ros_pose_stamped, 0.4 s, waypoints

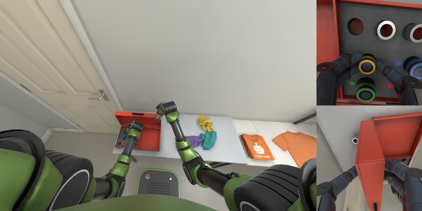R 530 51 211, -4 34 -94, -100 -2 4, 28, tips 0 -23 146, 12 22 147, -12 22 147. L 404 252 41, 0 -1 -100, 0 100 -1, 19, tips 0 17 145, 12 -19 146, -12 -20 147. Base. Camera 106 7 941, 59 5 -81, 8 -100 0
right_pose: {position: {x: 0.5299, y: 0.0513, z: 0.2106}, orientation: {x: -0.701, y: 0.692, z: 0.137, w: 0.110}}
right_gripper: {position: 0.0283}
right_thumb: {thumb_x: 0.0000, thumb_y: -0.0234, thumb_z: 0.1457}
right_index: {index_x: 0.0115, index_y: 0.0221, index_z: 0.1467}
right_middle: {middle_x: -0.0115, middle_y: 0.0218, middle_z: 0.1469}
left_pose: {position: {x: 0.4043, y: 0.2522, z: 0.0409}, orientation: {x: 0.002, y: -1.000, z: 0.003, w: 0.002}}
left_gripper: {position: 0.0194}
left_thumb: {thumb_x: 0.0000, thumb_y: 0.0172, thumb_z: 0.1454}
left_index: {index_x: 0.0115, index_y: -0.0187, index_z: 0.1463}
left_middle: {middle_x: -0.0115, middle_y: -0.0199, middle_z: 0.1465}
base: {forward: 0.0000, left: 0.0000, turn_left: 0.000}

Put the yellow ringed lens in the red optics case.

right_pose: {position: {x: 0.5299, y: 0.0515, z: 0.2106}, orientation: {x: -0.701, y: 0.692, z: 0.137, w: 0.110}}
right_gripper: {position: 0.0263}
right_thumb: {thumb_x: 0.0000, thumb_y: -0.0214, thumb_z: 0.1447}
right_middle: {middle_x: -0.0115, middle_y: 0.0217, middle_z: 0.1470}
left_pose: {position: {x: 0.4041, y: 0.2525, z: 0.0393}, orientation: {x: 0.002, y: -1.000, z: 0.004, w: 0.003}}
left_gripper: {position: 0.0270}
left_thumb: {thumb_x: 0.0000, thumb_y: 0.0217, thumb_z: 0.1455}
left_index: {index_x: 0.0115, index_y: -0.0231, index_z: 0.1466}
left_middle: {middle_x: -0.0115, middle_y: -0.0242, middle_z: 0.1469}
